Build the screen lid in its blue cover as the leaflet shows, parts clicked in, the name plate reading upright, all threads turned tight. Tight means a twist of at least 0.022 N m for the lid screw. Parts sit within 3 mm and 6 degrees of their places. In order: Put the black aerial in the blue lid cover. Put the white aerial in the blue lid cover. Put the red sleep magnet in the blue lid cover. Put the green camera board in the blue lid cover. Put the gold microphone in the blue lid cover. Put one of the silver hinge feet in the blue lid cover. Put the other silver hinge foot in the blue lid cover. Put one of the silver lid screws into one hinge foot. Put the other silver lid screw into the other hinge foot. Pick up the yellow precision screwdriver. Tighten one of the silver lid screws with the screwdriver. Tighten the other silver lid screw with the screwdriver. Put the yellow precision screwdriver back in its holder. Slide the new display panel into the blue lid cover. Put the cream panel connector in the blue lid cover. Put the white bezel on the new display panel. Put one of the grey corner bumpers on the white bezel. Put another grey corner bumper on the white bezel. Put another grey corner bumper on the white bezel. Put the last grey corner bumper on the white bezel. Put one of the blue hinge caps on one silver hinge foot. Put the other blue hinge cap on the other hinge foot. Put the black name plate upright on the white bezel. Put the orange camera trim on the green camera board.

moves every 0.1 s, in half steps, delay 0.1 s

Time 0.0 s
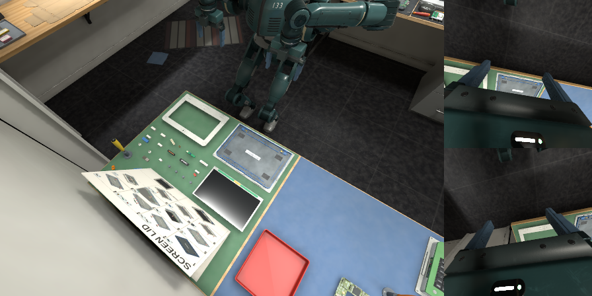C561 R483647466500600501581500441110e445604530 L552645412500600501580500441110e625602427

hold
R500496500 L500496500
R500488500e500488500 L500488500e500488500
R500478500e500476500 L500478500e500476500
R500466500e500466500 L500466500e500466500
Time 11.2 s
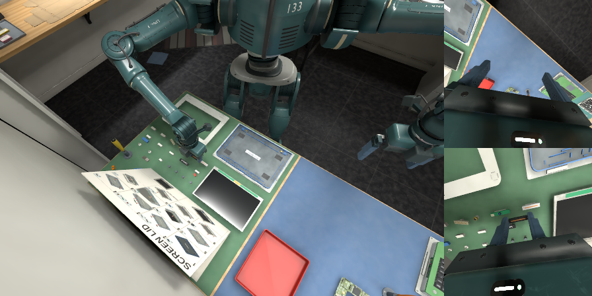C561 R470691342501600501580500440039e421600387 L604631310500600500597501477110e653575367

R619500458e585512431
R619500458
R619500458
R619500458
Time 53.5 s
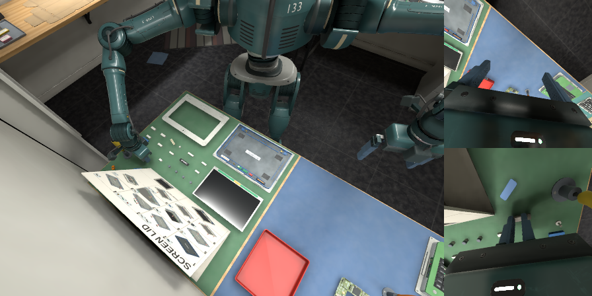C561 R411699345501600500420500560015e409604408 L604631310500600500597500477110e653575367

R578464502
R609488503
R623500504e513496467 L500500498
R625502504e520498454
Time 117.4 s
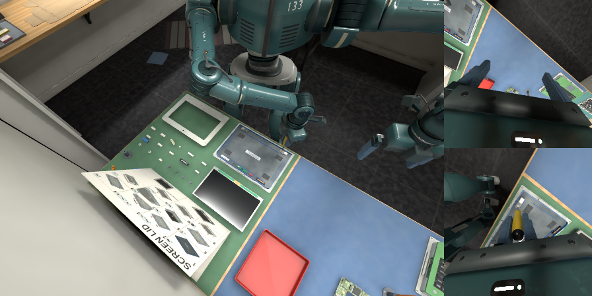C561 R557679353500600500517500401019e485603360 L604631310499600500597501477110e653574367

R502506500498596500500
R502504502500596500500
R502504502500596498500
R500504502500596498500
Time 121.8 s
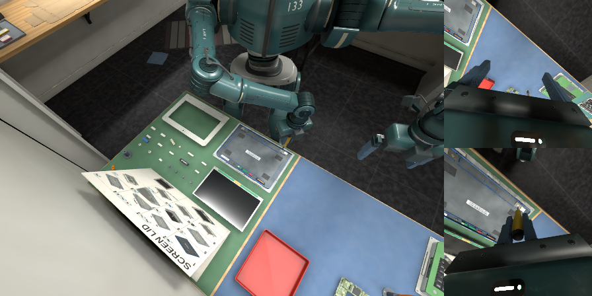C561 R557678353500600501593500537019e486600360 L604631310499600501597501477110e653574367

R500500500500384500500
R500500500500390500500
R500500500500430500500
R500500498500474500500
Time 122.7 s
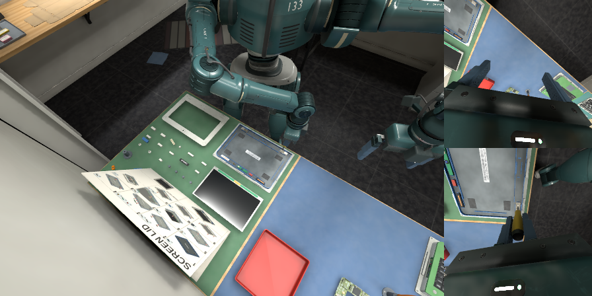C561 R557678353500600501533499594019e486599360 L604631310499600501597501477110e653574367

R500510500500538500500
R500508498498574500500
R498510500498592500500
R498508498500596500500
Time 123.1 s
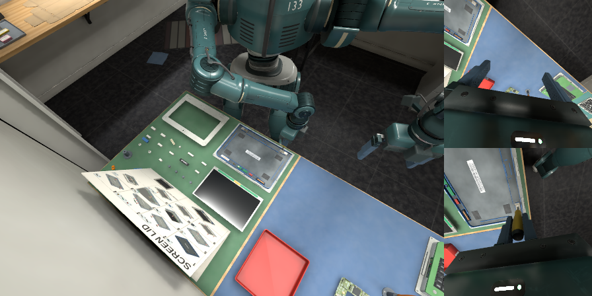C561 R557679353500600501557500582019e486600360 L604631310499600500597501477110e653574367

R498506498500596500500
R498506498500598500500
R498506500500596500500
R500506500500596500500
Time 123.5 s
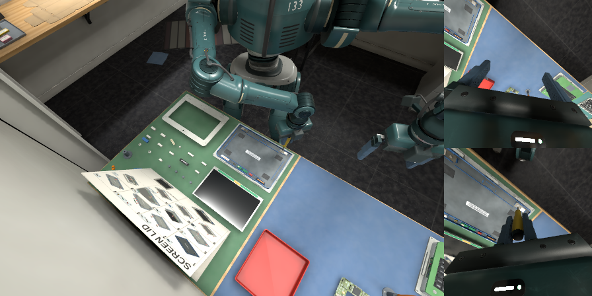C561 R557679353500600501599500516019e486601360 L604631310499600501597501477110e653574367

R500506500500596500500
R500506502500598500500
R498506502500596500500
R498506502502596500500
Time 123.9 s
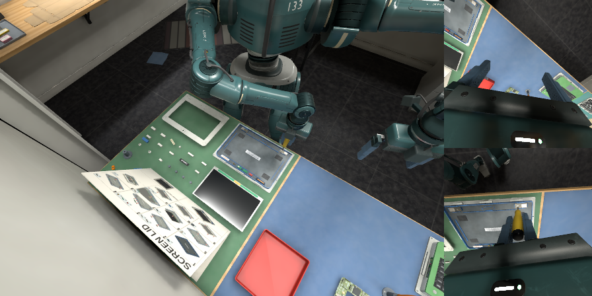C561 R557679353500600500585500448019e486602360 L604631310499600501597501477110e653574367

R498506502502596500500
R498504502502598500500
R498506502500598500500
R500506500500596500500
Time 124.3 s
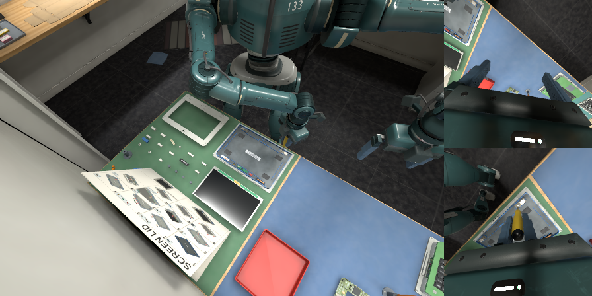C561 R557679353500600500530500405019e485603360 L604631310499600501597501477110e653574367

R500506500502596500500
R502506500502596500500
R502506502500596498500
R502506502500596498500
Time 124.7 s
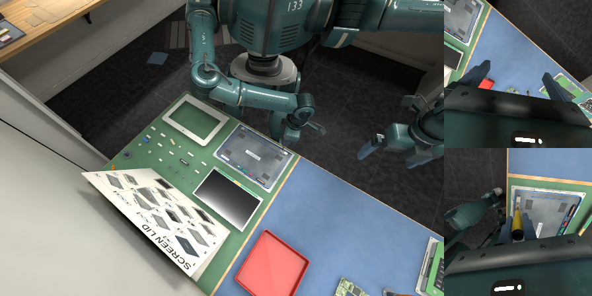C561 R557679353499600501469501405019e485605360 L604631310499600500597501477110e653574367

R502504502500596498500
R500506502500596500500
R498506502500594500500
R498506502502570500500
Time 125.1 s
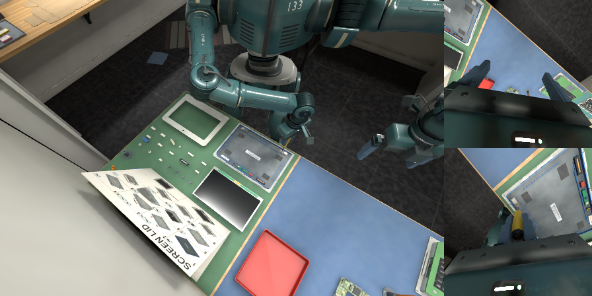C561 R557679353500600500410500456019e484607361 L604631310499600501597501477110e653574367

R498506502502546500500
R498506502502534500500
R498506502502532500500
R498506502502532500500
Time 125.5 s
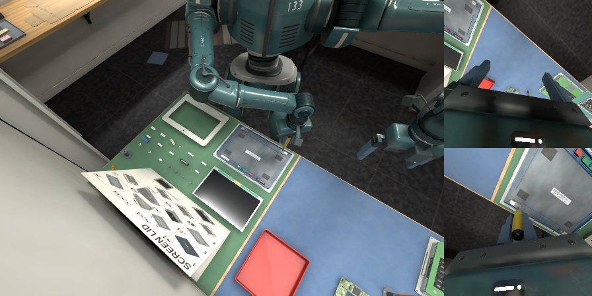C561 R557679353500600500401500489019e484608361 L604631310499600501597501477110e653574367

R498506502502530500500
R498506502502534500500
R498506500502558502500
R500506500500582502500
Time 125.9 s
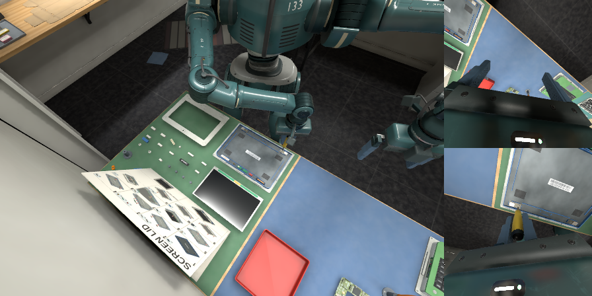C561 R557679353501600500401501516019e483609361 L604631310499600501597501477110e653574367

R500506500500592500500
R500506500500596500500
R500506500502596500500
R500506502500596500500
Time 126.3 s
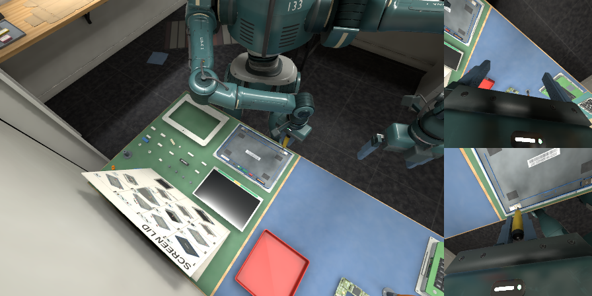C561 R557679353500600500434500575019e483612362 L604631310499600500597501477110e653574367

R500506502500586500500
R500506502500554498500
hold
hold
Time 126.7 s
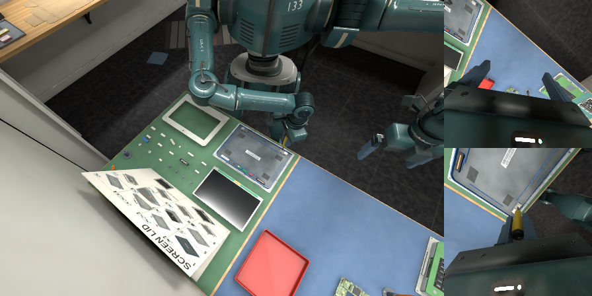C561 R557679353500600500477500597019e483615363 L604631310499600500597501477110e653574367

R500500500500500500500
R500496500
R500492500502492500500
R502494500502450500500
R502498500500406500500
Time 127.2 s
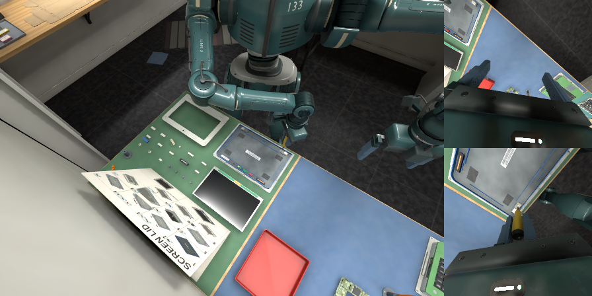C561 R557678353500600500476500597019e483614362 L604631310499600501597501477110e653574367

R500500500500386500500
R500500500500384500500
R500500500500382500500
R502498500500382500500
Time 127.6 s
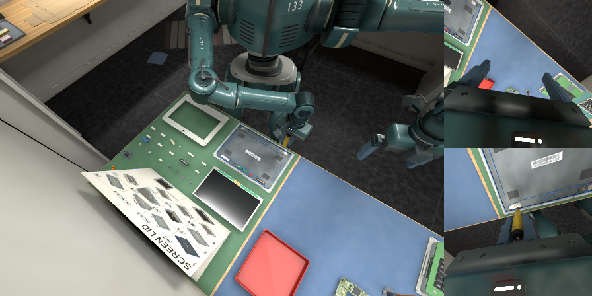C561 R557678353500600500415500553019e483611361 L604631310499600501597501477110e653574367

R500500500500384500500
R500500500500382500500
R500500502500380500500
R500500502500380500500
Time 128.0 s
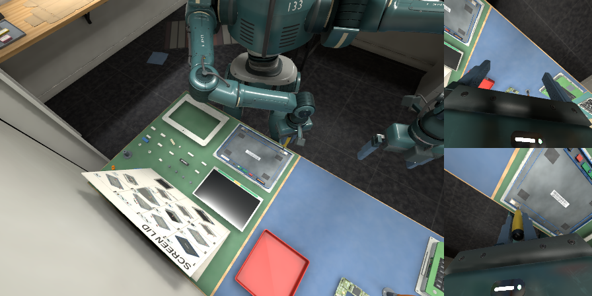C561 R557678353500600501405500468019e484608361 L604631310499600501597501477110e653574367

R500500500500382500500
R500498500500382500500
R498500500500384500500
R500500500500382500500
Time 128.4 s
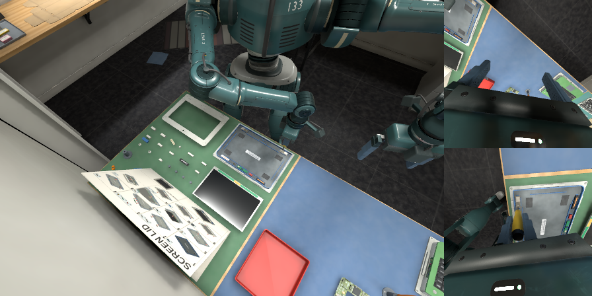C561 R557678353500600500465500406019e484605360 L604631310499600501597501477110e653574367

R500500498500382500500
R500500500500382500500
R500500500500382500500
R500500500500382500500
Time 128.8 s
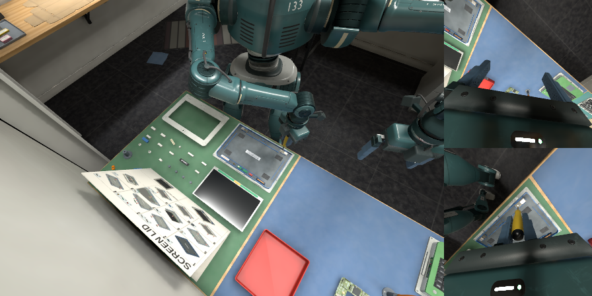C561 R557678353500600500549500413019e485603360 L604631310499600501597501477110e653574367

R500500500500382500500
R500500500500382500500
R500498500500382502500
R500498500500382502500
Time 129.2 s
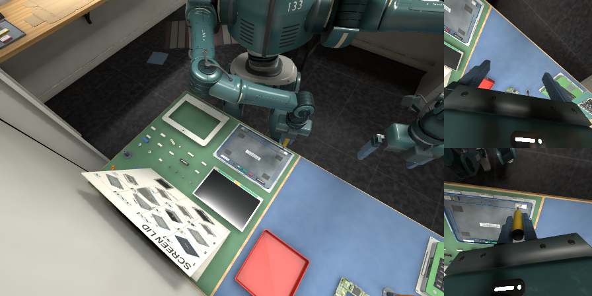C561 R557678353500600500598500483019e485601360 L604631310499600501597501477110e653574367

R500500500500382500500
R500500500500382500500
R500500500500382500500
R500500500500390500500
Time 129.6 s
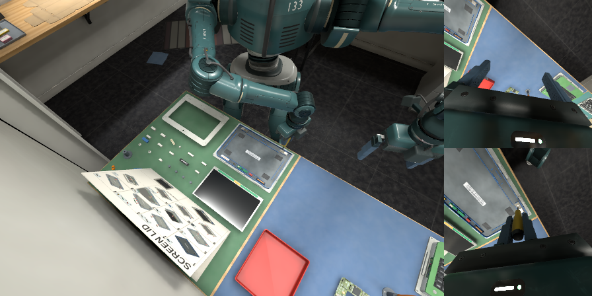C561 R557678353500600500583500556019e485600360 L604631310499600501597501477110e653574367

R500500500500430500500
R500500500500474500500
hold
hold
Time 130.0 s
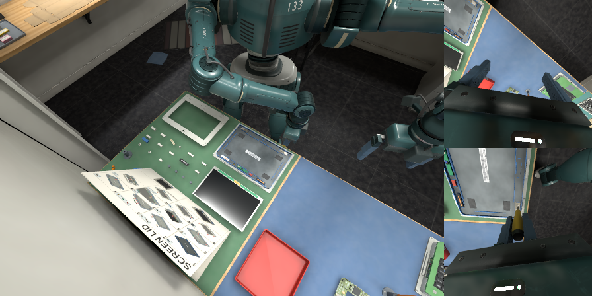C561 R557678353500600501533499594019e486599360 L604631310499600501597501477110e653574367

hold
R500504500
R500508500500506500500
R500510500500538500500
R500510500500574500500
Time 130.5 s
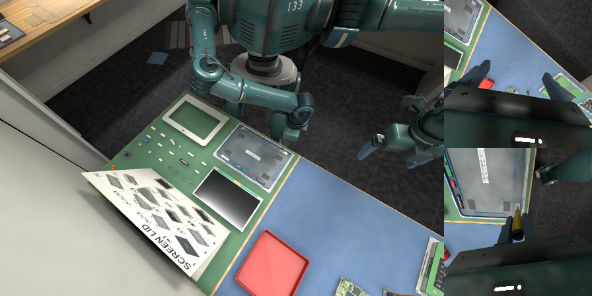C561 R557679353500600501534499594019e486600360 L604631310499600501597501477110e653574367

R500510500500592500500
R500508500500594500500
R500506500500584500500
R498506500500560500500
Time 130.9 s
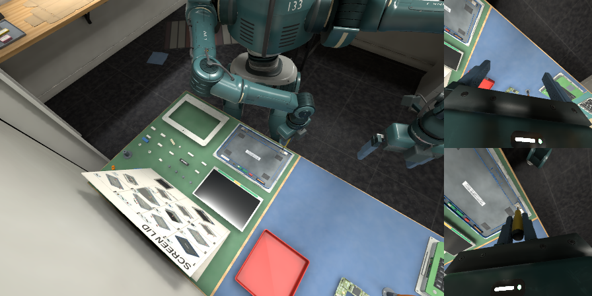C561 R557679353500600500586500550019e486601360 L604631310499600500597501477110e653574367

R498506500500540498500
R498506500502532498500
R500506500502532500500
R500506500500532500500
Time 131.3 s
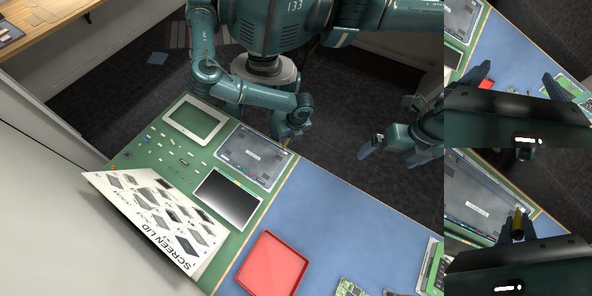C561 R557679353500600501598499522019e485602360 L604631310499600501597501477110e653574367

R500506500500532500500
R500504500500542500500
R500504500500568500500
R500506502500588500500
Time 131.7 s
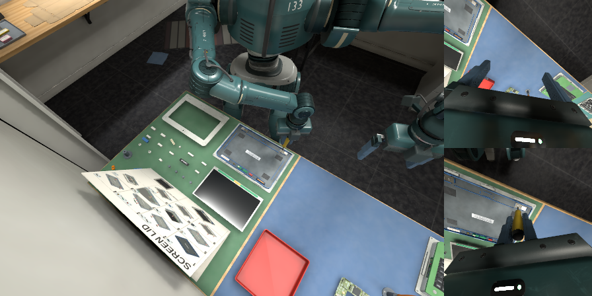C561 R557679353500600500600500492019e485602360 L604631310499600501597501477110e653574367

R500506502500596500500
R500506502500596500500
R498506502502594498500
R498504500502596498500
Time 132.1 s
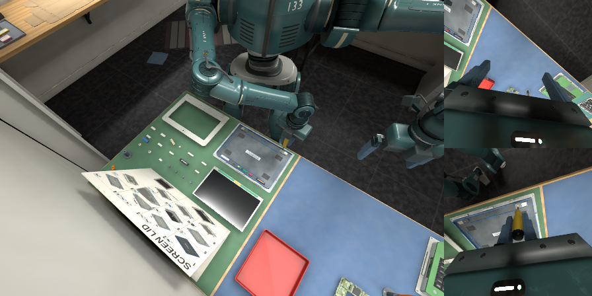C561 R557679353499600500571500429019e485603360 L604631310499600500597501477110e653574367

R498504500502582500500
R500506500500556500500
R500506502500538500500
R500506500500532500500
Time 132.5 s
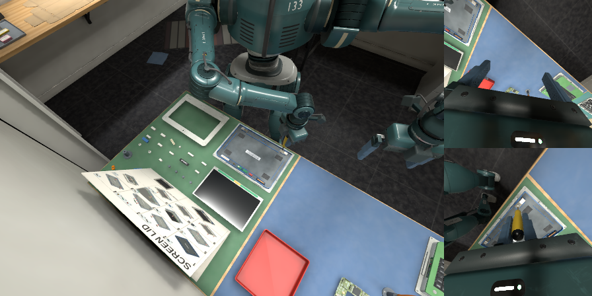C561 R557679353500600500526500404019e485605360 L604631310499600500597501477110e653574367

R500504500500532500500
R500506500500532500500
R500506500500532500500
R500506500500546498500
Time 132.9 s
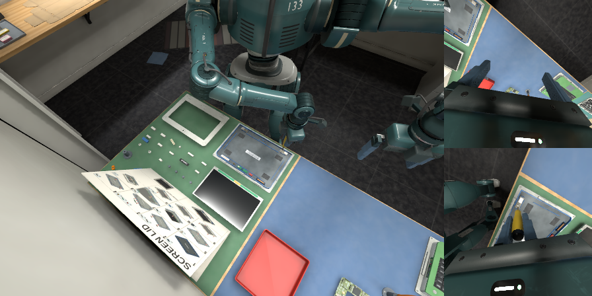C561 R557679353500600500503500400019e485605360 L604631310499600501597501477110e653574367

R502506500500570498500
R502506500500588500500
R502506500500594500500
R502504502500596498500
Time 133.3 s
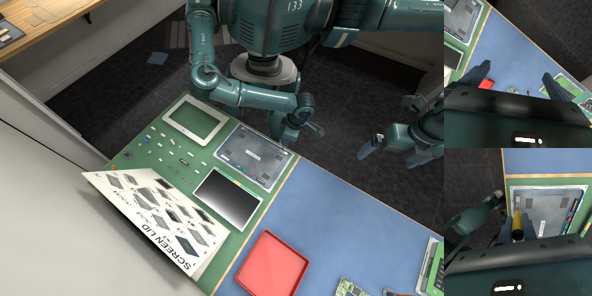C561 R557679353499600500451500413019e485606361 L604631310500600501597501477110e653574367

R500504502500596498500
R500506502500596498500
R498506500500596498500
R498506500502596498500
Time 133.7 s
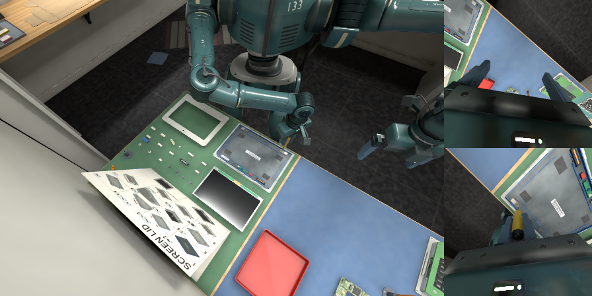C561 R557679353500600500406500466019e484609361 L604631310499600501597501477110e653574367

R498506498502596500500
R500506498500596500500
R500506498500592500500
R500506498500570500500
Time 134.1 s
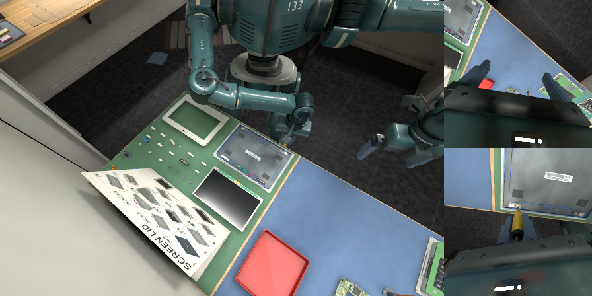C561 R557679353500600500406500535019e483612362 L604631310499600500597501477110e653574367

R500506498500546500500
R500506500500534500500
R500506500500532500500
R500506500500532500500
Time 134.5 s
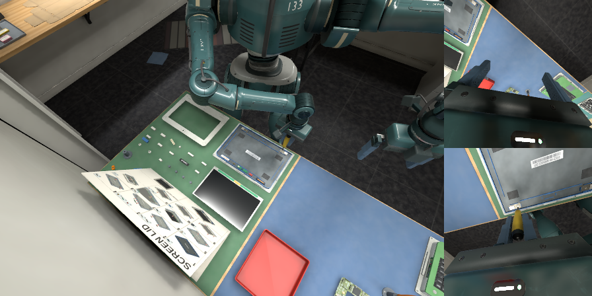C561 R557679353500600501424500565019e483613362 L604631310499600501597501477110e653574367

R500506500500532500500
R500506500500536500500
R500506500500558500500
R500506500500580500500
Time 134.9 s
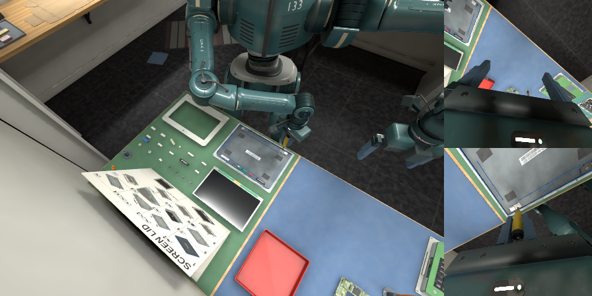C561 R557679353500600500444499583019e483615362 L604631310499600500597501477110e653574367

R498506500500564498500
R498506500500530498500
hold
hold
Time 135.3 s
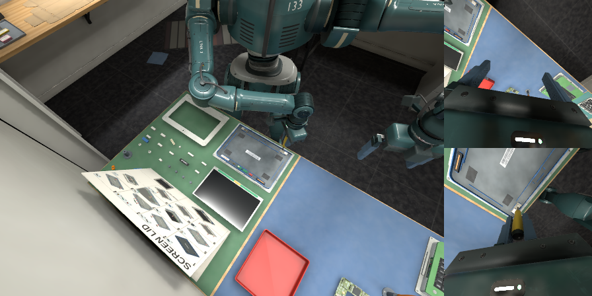C561 R557679353500600500477500597019e483617363 L604631310499600500597501477110e653574367

R500496500
R500492500500492500500
R500492500500450500500
R500496500500406500500
